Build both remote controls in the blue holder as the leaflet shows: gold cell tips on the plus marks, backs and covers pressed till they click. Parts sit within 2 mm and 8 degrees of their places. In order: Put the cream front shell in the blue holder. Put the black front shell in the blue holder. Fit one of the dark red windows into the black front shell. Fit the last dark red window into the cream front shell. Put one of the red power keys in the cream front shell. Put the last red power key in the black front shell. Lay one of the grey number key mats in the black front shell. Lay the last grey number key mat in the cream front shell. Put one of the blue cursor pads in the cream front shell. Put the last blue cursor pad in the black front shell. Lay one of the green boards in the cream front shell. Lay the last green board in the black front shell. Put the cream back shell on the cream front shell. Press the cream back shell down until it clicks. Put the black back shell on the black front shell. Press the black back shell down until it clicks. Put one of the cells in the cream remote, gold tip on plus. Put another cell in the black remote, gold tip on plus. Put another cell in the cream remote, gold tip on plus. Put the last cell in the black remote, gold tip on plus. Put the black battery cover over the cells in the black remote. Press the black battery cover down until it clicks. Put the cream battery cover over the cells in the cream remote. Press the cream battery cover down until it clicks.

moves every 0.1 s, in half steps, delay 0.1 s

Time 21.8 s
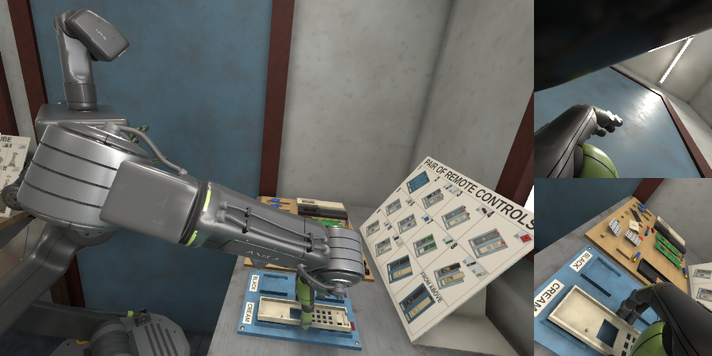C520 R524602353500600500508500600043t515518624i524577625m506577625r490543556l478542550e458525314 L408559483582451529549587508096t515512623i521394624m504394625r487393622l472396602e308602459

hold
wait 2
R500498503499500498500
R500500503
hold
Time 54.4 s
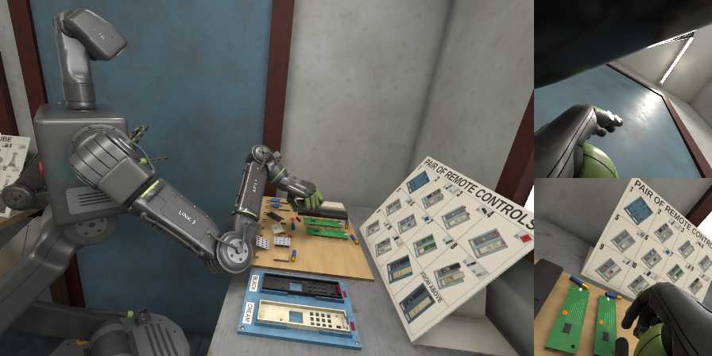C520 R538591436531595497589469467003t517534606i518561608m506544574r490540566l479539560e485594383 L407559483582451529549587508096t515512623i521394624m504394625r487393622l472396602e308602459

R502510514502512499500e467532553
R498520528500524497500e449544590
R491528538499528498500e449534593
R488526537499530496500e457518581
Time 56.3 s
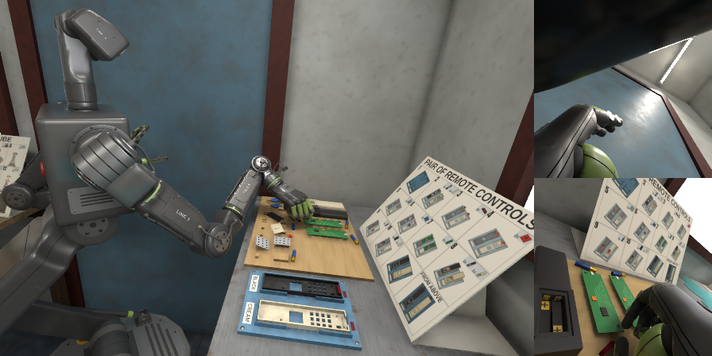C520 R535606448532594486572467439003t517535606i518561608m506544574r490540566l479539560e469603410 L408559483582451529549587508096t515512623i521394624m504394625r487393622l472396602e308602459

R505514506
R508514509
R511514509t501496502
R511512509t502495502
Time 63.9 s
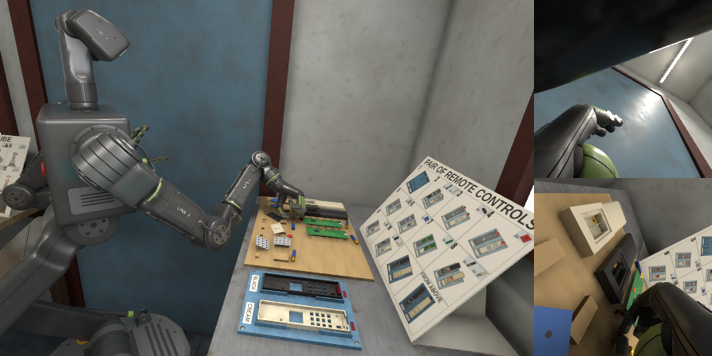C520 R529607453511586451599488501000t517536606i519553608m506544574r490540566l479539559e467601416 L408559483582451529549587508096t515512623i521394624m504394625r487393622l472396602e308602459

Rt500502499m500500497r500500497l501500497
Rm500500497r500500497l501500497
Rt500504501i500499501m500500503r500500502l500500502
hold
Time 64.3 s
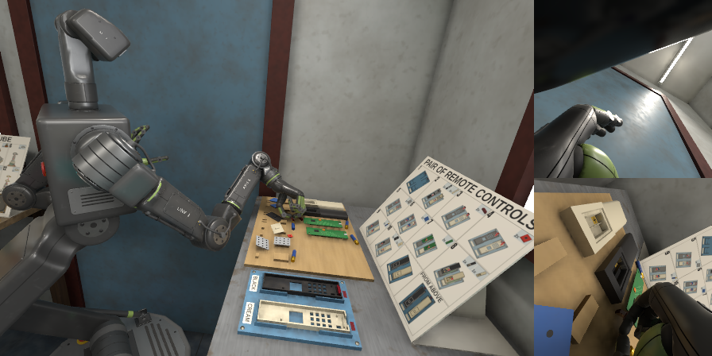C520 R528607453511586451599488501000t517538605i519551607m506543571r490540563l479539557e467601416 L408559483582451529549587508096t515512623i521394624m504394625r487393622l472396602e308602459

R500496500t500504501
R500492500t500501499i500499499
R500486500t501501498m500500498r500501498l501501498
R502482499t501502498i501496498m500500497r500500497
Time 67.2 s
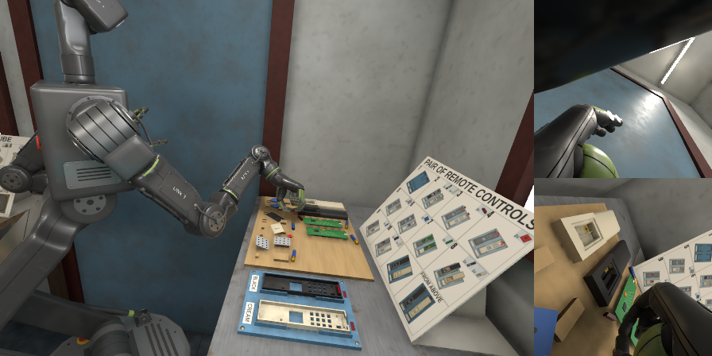C520 R528602454514586452599488509000t518538607i519550607m506544568r490541561l479540555e464591413 L408544483582451529549587508096t515512623i521394624m504394625r487393622l472396602e308587459

R489502521500468500500
R487502522501466502500
R489502521501468502500
R492502518500474500500
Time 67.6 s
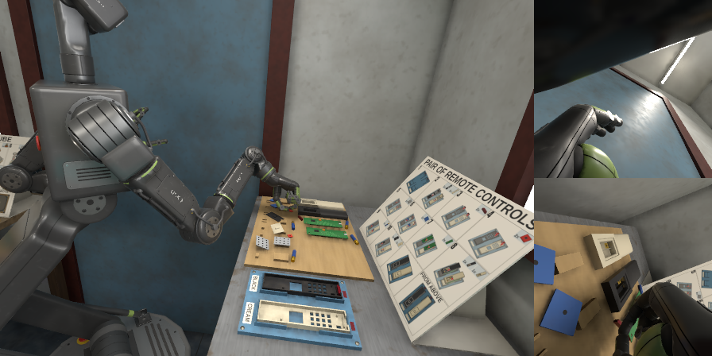C520 R526603459525587457594489532000t518538607i519550607m506544568r490541561l479540555e462594408 L408544483582451529549587508096t515512623i521394624m504394625r487393622l472396602e308587459

R495508512500482500500
R497512505500490500500
R498508501
hold
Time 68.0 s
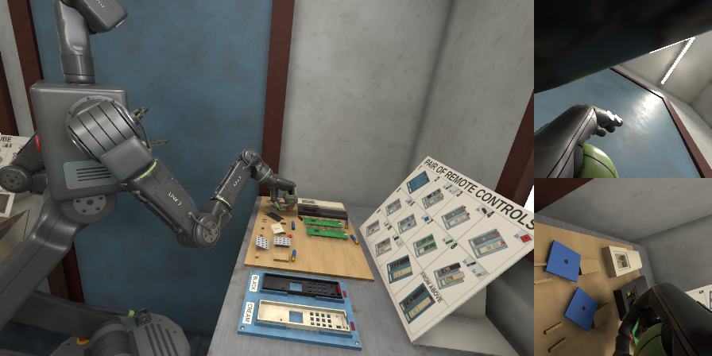C520 R525605462530586460590489543000t518538607i519550607m506544568r490541561l479540555e461595406 L408544483582451529549587508096t515512623i521394624m504394625r487393622l472396602e308587459

hold
R502506499
R503510500
R503510500
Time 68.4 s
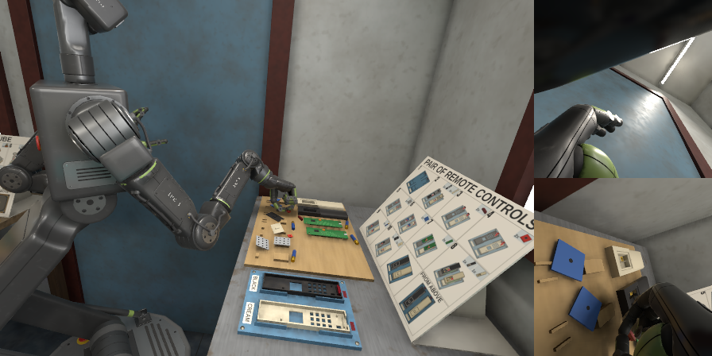C520 R525606462530586460590489543000t518538607i519550607m506544568r490541561l479540555e461595406 L408544483582451529549587508096t515512623i521394624m504394625r487393622l472396602e308587459

R500506500
R500504500
R500504500
hold
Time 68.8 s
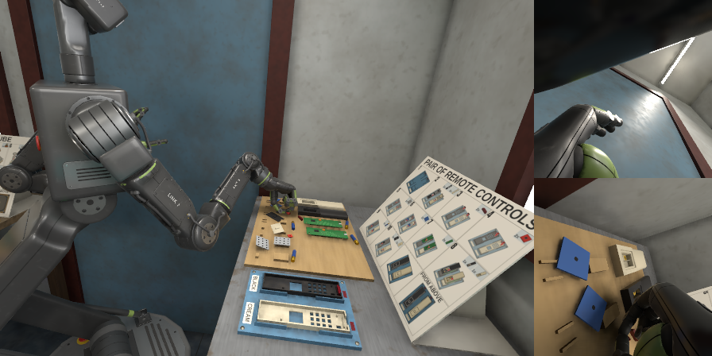C520 R525607462530586460590489543000t518538607i519550607m506544568r490541561l479540555e461595406 L408544483582451529549587508096t515512623i521394624m504394625r487393622l472396602e308587459

hold
hold
R502498499t500502499i500499499
Rt501500500i500499500
Rt500493500i499509500m500500502r500500502l500500501
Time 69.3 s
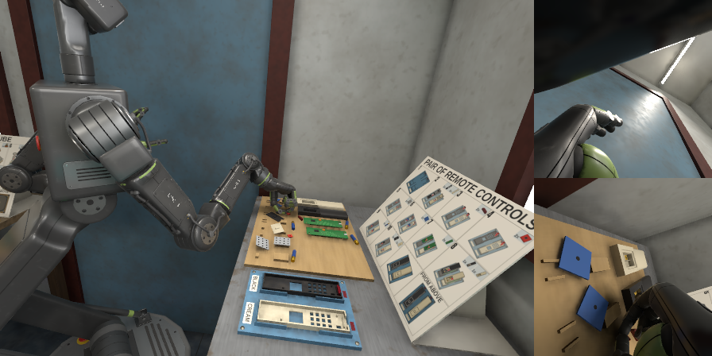C520 R525607462530586460590489543000t518538607i519550607m506544568r490541561l479540555e461595406 L408544483582451529549587508096t515512623i521394624m504394625r487393622l472396602e308587459

Rt500491501i498513500r500499503l500500502
Rt500493500m500499503
Ri499506501m500500502r500500502l500500502
Rm500500502r500500502
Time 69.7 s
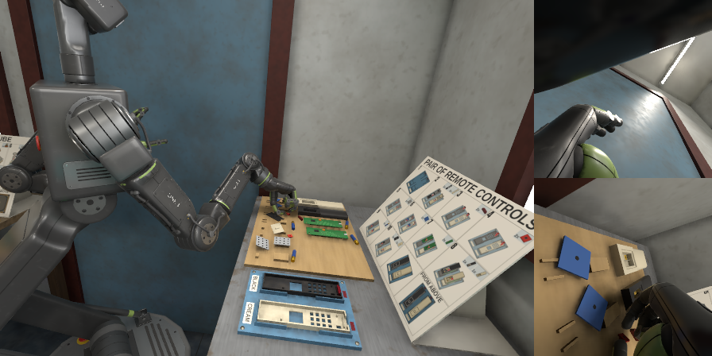C520 R525607462530586460590489543007t518530607i518563607m507543571r490540564l478540557e461595406 L408544483582451529549587508096t515512623i521394624m504394625r487393622l472396602e308587459

Rm500500502r500500502
Rm500500502l500499501
hold
R500496500
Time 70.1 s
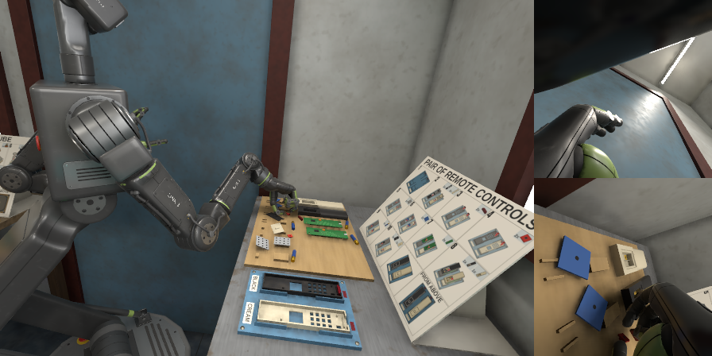C520 R525607462530586460590489543008t518530607i518564608m507543574r490540566l478540559e461595406 L408544483582451529549587508096t515512623i521394624m504394625r487393622l472396602e308587459

R500490500l501499501
R500484500
R500478500
R505472496505500503500
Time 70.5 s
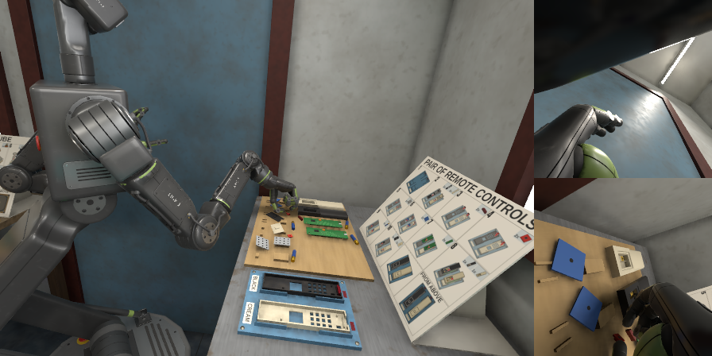C520 R525604462530586460590489543008t518530607i518564608m507543574r490540566l479539560e461595407 L408544483582451529549587508096t515512623i521394624m504394625r487393622l472396602e308587459

R512468489515500508500
R523472480526500517500e527490479
R534486472539500527500e544488453 L502498499
R540500467546500531500e545488436
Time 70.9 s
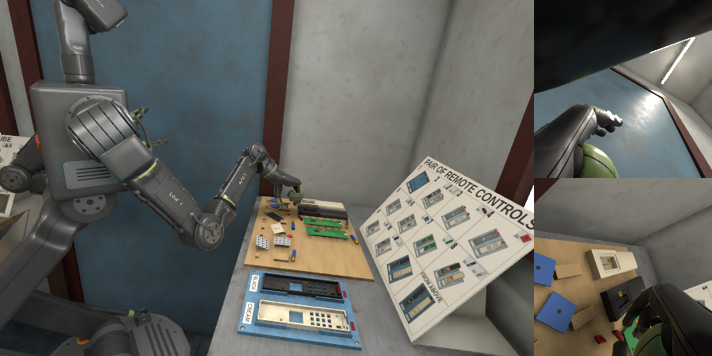C520 R529599459519595477591492541008t518530607i518564608m507543574r490540566l479539560e467593402 L408544483582451529549587508096t515512623i521394624m504394625r487393622l472396602e308587459

R541506464549500534500e526496442
R536504468546500531500
R532506472541500528500
R521504481529500517500
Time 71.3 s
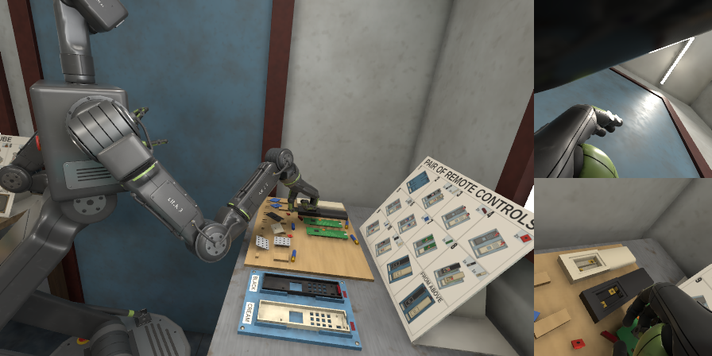C520 R536601453496599510592500540008t518530607i518564608m507543574r490540566l479539560e470593393 L408544483582451529549587508096t515512623i521394624m504394625r487393622l472396602e308587459

R511502491514502507500
hold
R500500500500500500500
hold
hold
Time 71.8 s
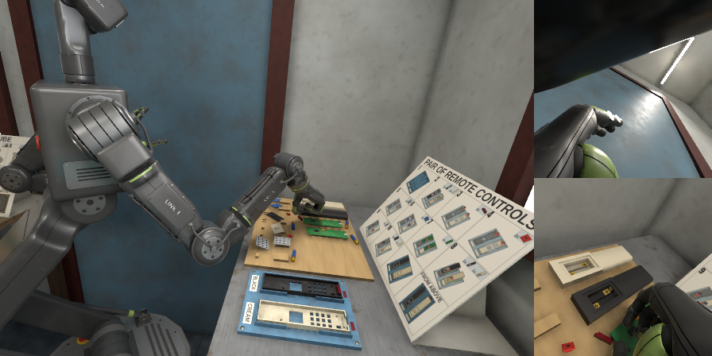C520 R537601452493598517592500539008t518530607i518564608m507543574r490540566l479539560e470593392 L408544483582451529549587508096t515512623i521394624m504394625r487393622l472396602e308587459

Rt500502499i501498499l500500499
Rt500503499i501497499m500500498r500500498l500501498
Rt500502499i500499499m500501500r499500500l500501500
Rt500502499i500498499m500500498r500500498l500500499
Rt500499501i500501501m500500502r500500501l500500501
Rt500501500i500498500m499500500r501500500l501500500
Rt500499501i500501501m500500502r500500501l500500501
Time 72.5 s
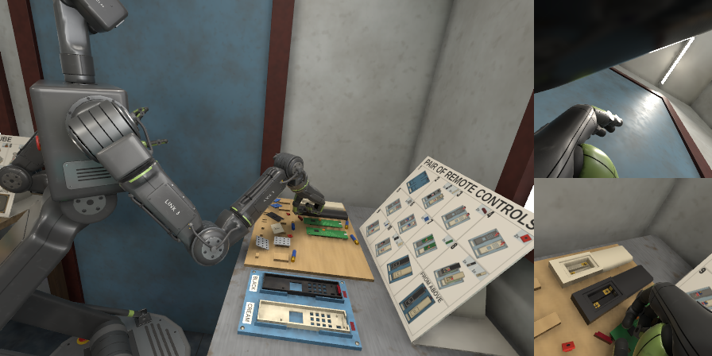C520 R537601452493598517592500539005t518533606i518561607m506543573r490540565l479539559e470593392 L408544483582451529549587508096t515512623i521394624m504394625r487393622l472396602e308587459

Rr500500501
R498498501
hold
R498500501498500501500
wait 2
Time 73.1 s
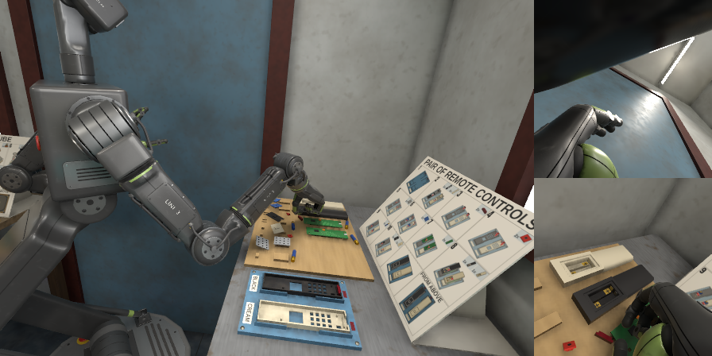C520 R537601452492598516592501539006t518532606i518562608m507543574r490540566l478539560e470593392 L408544483582451529549587508096t515512623i521394624m504394625r487393622l472396602e308587459

R495508512
R490518522
R490524519
R492524515500498500500
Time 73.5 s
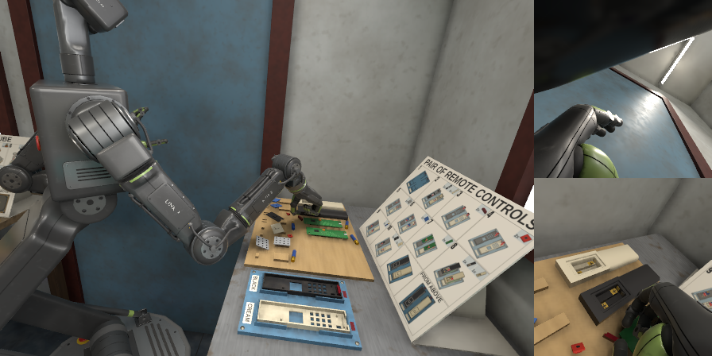C520 R535605455492598516592501539006t518532606i518562608m507543574r490540566l478539560e468594393 L408544483582451529549587508096t515512623i521394624m504394625r487393622l472396602e308587459

R497520508
R500514503
R500510500
R500506500
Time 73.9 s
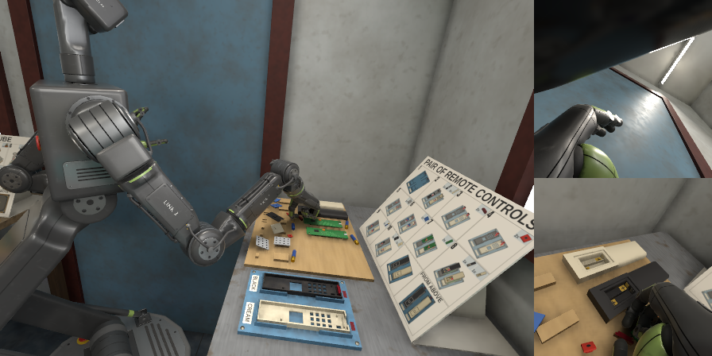C520 R535608457492598516592501540006t518532606i518562608m507543574r490540566l478539560e467595393 L408544483582451529549587508096t515512623i521394624m504394625r487393622l472396602e308587459

R500502500
R500500500
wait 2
R502500499t499500500
R503500500
hold
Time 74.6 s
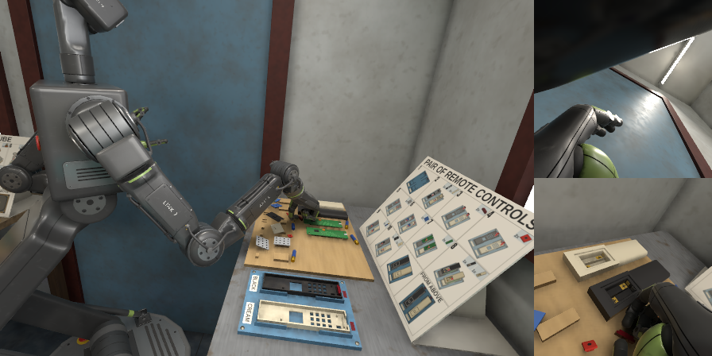C520 R535609457492598516592501540006t517532606i518562608m507543574r490540566l478539560e467595393 L408544483582451529549587508096t515512623i521394624m504394625r487393622l472396602e308587459

hold
Ri499500500
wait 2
Rt500505500i500495500
hold
Ri501495500
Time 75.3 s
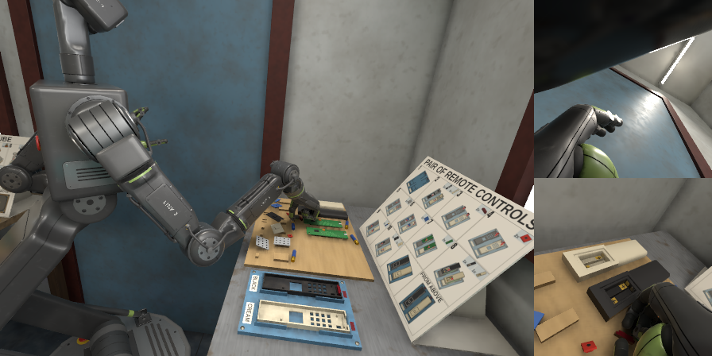C520 R535609457492598516592501540001t517535606i518559608m507543574r490540566l478539560e467595393 L408544483582451529549587508096t515512623i521394624m504394625r487393622l472396602e308587459

Ri501495500
Ri500495500
Rt500496500i500495500
Rt501499499i500499499m500500499r500500499
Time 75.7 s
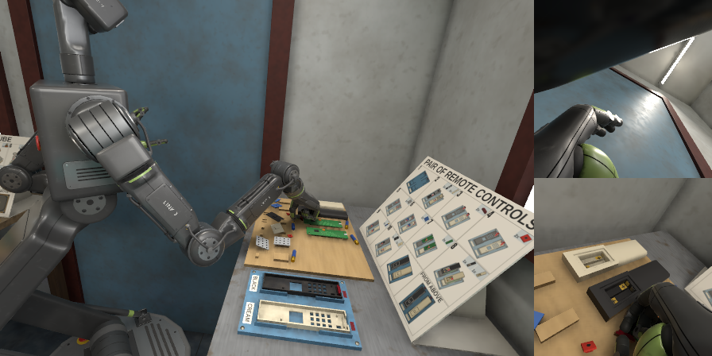C520 R535609457492598516592501540000t517536606i519554608m507543574r490540566l478539560e467595393 L408544483582451529549587508096t515512623i521394624m504394625r487393622l472396602e308587459

Rt501502498i500499498m500500497r500500497l501500498
hold
Rt500503499i500498499m500500497r500500497l501500497
Rm500500497r500500497
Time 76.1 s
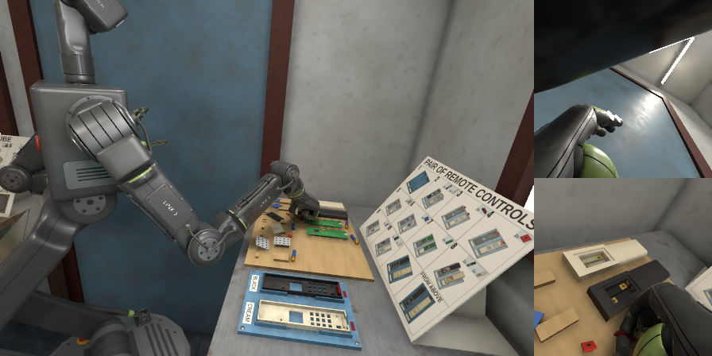C520 R535609457492598516592501540000t518536605i519554607m507543571r490540563l479539557e467595393 L408544483582451529549587508096t515512623i521394624m504394625r487393622l472396602e308587459

Rm500500497r500500497l500500498
R500498500m500500497l500501498
R500494500m500500497r500501498
R500490500m500501498l500501498
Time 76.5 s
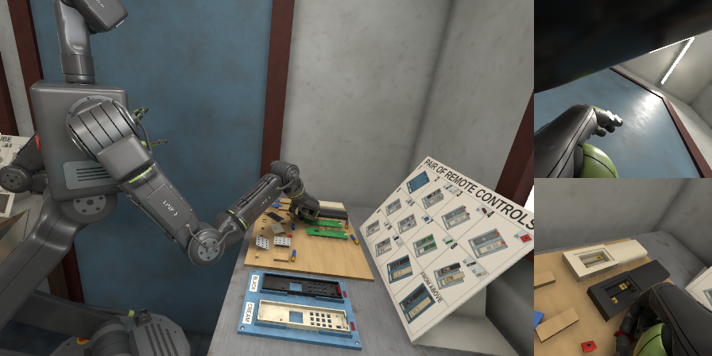C520 R535609457492598516592501540000t518536605i519554607m507543567r490540560l479540555e467595393 L408544483582451529549587508096t515512623i521394624m504394625r487393622l472396602e308587459

R502484499
R500480500
R500476500
R500480500
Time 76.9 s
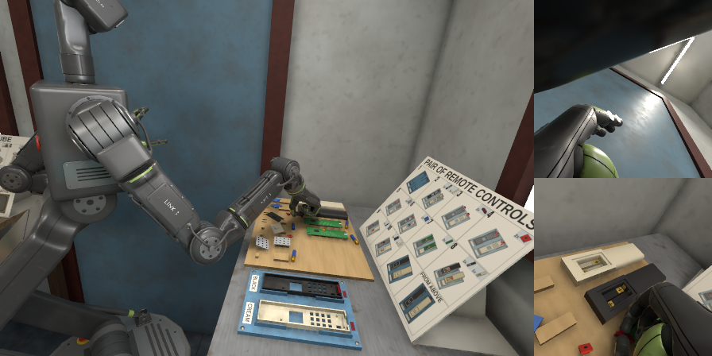C520 R535605456492598516592501540000t518536605i519554607m507544566r490541559l479541553e468594394 L408544483582451529549587508096t515512623i521394624m504394625r487393622l472396602e308587459

R500488500
hold
hold
hold
R503480482500504500500
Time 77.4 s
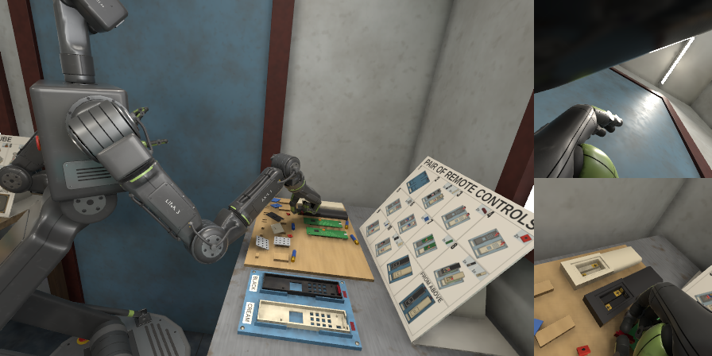C520 R535603456492598516592501540000t518536605i519554607m507544566r490541559l479541553e469593394 L408544483582451529549587508096t515512623i521394624m504394625r487393622l472396602e308587459

R504460456503508500500
R506458425503512500500
R508466397504514499500
R510474384504516499500
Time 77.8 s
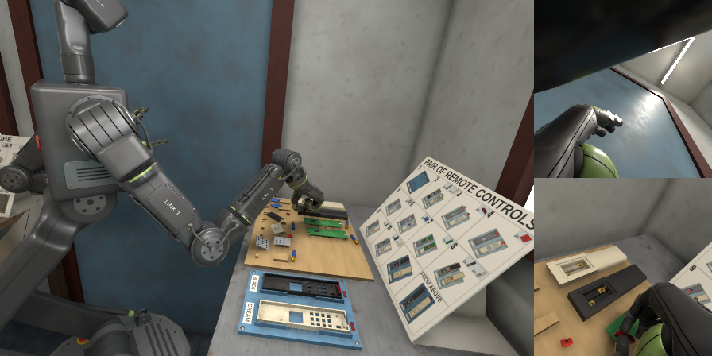C520 R536596445494598518594500533000t518536605i519554607m507544566r490541559l479541553e469594386 L408544483582451529549587508096t515512623i521394624m504394625r487393622l472396602e308587459

R509482380506518500500
R509486383506518500500
R509490383504518499500
R509494383504518499500
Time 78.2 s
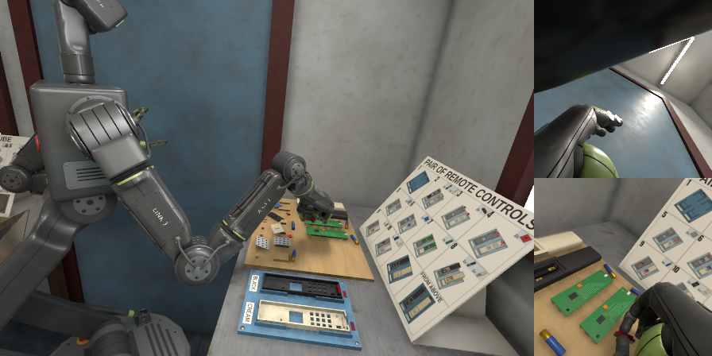C520 R538592419497597523598498520000t518536605i519554607m507544566r490541559l479541553e466596373 L408544483582451529549587508096t515512623i521394624m504394625r487393622l472396602e308587459

R510496382506520498500
R510500382506520498500
R510504382503518497500
R509506383503518497500
